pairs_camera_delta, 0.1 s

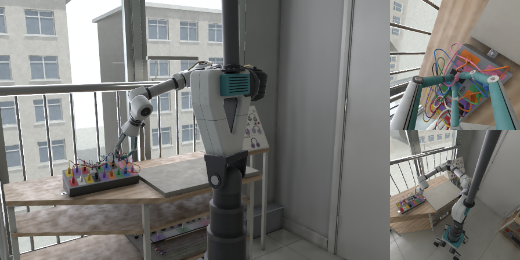R -367 124 1567, -47 77 44, 43 63 -65, 8, tips 0 -8 198, 14 8 199, -6 4 199. Base. Camera 533, -1 -98 -18

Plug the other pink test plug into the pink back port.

position x=+0 y=+3 z=+2 rotation rx=-0.3 ry=-0.3 rz=+0.4 grip=-8 thumb thumb_x=+0 thumb_y=+8 thumb_z=-3 index index_x=-14 index_y=-8 index_z=-5 middle middle_x=+12 middle_y=-7 middle_z=-5
